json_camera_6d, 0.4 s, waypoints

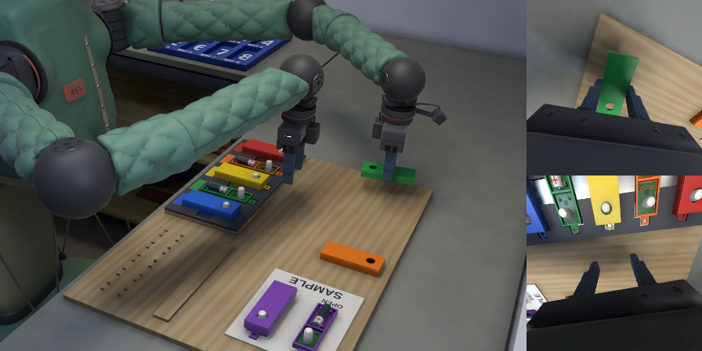R 61 -10 1369, -5 86 51, 33 -47 82, 55. L 270 -11 1417, -4 86 50, -27 47 -84, 42. Camera 1579, 4 -86 -50
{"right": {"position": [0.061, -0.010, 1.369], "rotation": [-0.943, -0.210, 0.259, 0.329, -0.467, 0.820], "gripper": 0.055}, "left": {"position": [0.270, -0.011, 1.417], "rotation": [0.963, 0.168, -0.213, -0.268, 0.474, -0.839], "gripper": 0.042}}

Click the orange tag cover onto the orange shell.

{"right": {"position": [0.112, 0.044, 1.282], "rotation": [-0.923, -0.231, 0.307, 0.381, -0.450, 0.807], "gripper": 0.055}, "left": {"position": [0.190, -0.017, 1.400], "rotation": [0.910, -0.175, 0.377, 0.413, 0.476, -0.777], "gripper": 0.030}}
